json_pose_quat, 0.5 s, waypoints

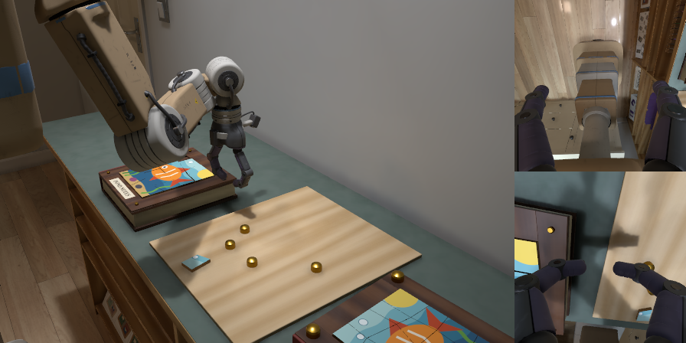R 93 -580 69, 1 0 -100, -99 -14 -1, 29, tips 0 -24 129, 0 22 129. L 282 -30 330, 0 0 -100, 0 -100 0, 126, tips 0 75 146, 0 -74 147. Base. Camera -726 -132 551, 76 -48 -44, -55 -84 -3
{"right": {"position": [0.093, -0.580, 0.069], "rotation": [0.004, -0.756, 0.655, -0.004], "gripper": 0.029, "thumb": [0.000, -0.024, 0.129], "index": [0.000, 0.022, 0.129]}, "left": {"position": [0.282, -0.030, 0.330], "rotation": [0.001, -1.000, 0.000, 0.001], "gripper": 0.126, "thumb": [0.000, 0.075, 0.146], "index": [0.000, -0.074, 0.147]}, "base": [0.000, 0.000, 0.000]}

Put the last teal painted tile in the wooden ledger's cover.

{"right": {"position": [-0.079, -0.499, 0.069], "rotation": [0.000, -0.761, 0.648, 0.001], "thumb": [0.000, -0.024, 0.130], "index": [0.000, 0.023, 0.130]}}
